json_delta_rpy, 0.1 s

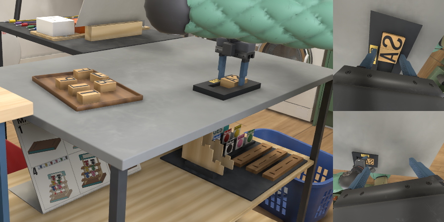R 657 -353 314, 0 0 -100, 0 -100 0, 110. L 586 -156 32, 0 0 -100, -93 36 0, 64. Base. Camera 331 1151 404, 31 -88 -35, -93 -35 8

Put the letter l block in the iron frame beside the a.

{"left": {"position": {"x": 2.8, "y": 2.4, "z": 6.4}, "rotation": {"roll": 0.0, "pitch": 0.0, "yaw": 0.5}}}
